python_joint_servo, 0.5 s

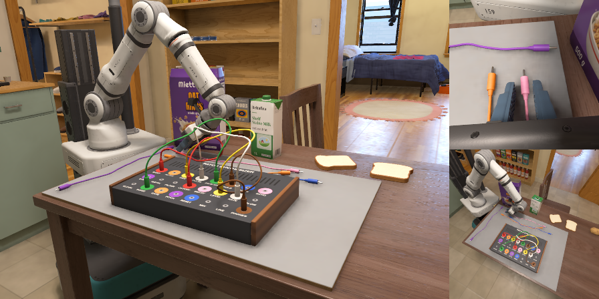R joints -21 36 107 1 84 0, 392 128 36, -69 -25 -68, -34 94 0, 22. Torso joints 341. Base. Camera 1381 -498 392, -74 61 -30, 64 77 -3
arm.servo_j([-0.362, 0.634, 1.862, 0.012, 1.472, 0.005])
arm.gripper.move(0.022)
torso.move(0.341)
base.move(0.000, 0.000, 0.000)

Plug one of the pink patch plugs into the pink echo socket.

arm.servo_j([-0.363, 0.642, 1.892, 0.012, 1.433, 0.003])
